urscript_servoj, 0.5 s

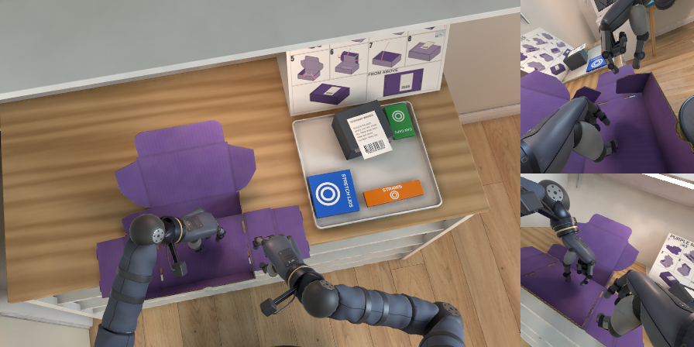R joints 27 28 -51 130 7 -78 64, 462 -21 887, 20 34 -92, 97 7 24, 17, tips 15 24 124, 15 69 125, 6 43 70, -10 40 62, -21 39 56. L joints 41 24 -36 85 72 -83 -35, 532 87 829, -16 -5 -99, -30 96 0, 16, tips 15 -25 124, 15 -69 125, 6 -43 73, -10 -41 65, -21 -40 59. Torso joints 665. Base. Camera 253 39 2115, 31 -8 -95, -25 -97 1
servoj([0.4673, 0.4906, -0.8976, 2.2703, 0.1179, -1.3664, 1.1218]) # right
rq_move(210) # right
set_thumb([0.015, 0.024, 0.124]) # right
set_index([0.015, 0.069, 0.125]) # right
set_middle([0.006, 0.043, 0.070]) # right
set_ring([-0.010, 0.040, 0.062]) # right
set_little([-0.021, 0.039, 0.056]) # right
servoj([0.7180, 0.4213, -0.6365, 1.4844, 1.2559, -1.4450, -0.6130]) # left
rq_move(212) # left
set_thumb([0.015, -0.025, 0.124]) # left
set_index([0.015, -0.069, 0.125]) # left
set_middle([0.006, -0.043, 0.073]) # left
set_ring([-0.010, -0.041, 0.065]) # left
set_little([-0.021, -0.040, 0.059]) # left
set_torso([0.665])
set_base([0.000, 0.000, 0.0000])

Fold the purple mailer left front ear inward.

servoj([0.7444, 0.3919, -0.9226, 2.0643, 0.4888, -1.4223, 0.7988]) # right
rq_move(207) # right
set_thumb([0.015, 0.023, 0.124]) # right
set_middle([0.006, 0.044, 0.073]) # right
set_ring([-0.010, 0.040, 0.065]) # right
set_little([-0.022, 0.040, 0.058]) # right
servoj([0.5852, 0.5763, -0.4729, 1.7778, 1.2333, -1.4040, -0.3507]) # left
rq_move(207) # left
set_thumb([0.015, -0.024, 0.124]) # left
set_middle([0.006, -0.043, 0.074]) # left
set_ring([-0.010, -0.041, 0.066]) # left
set_base([0.000, 0.000, 0.0004])
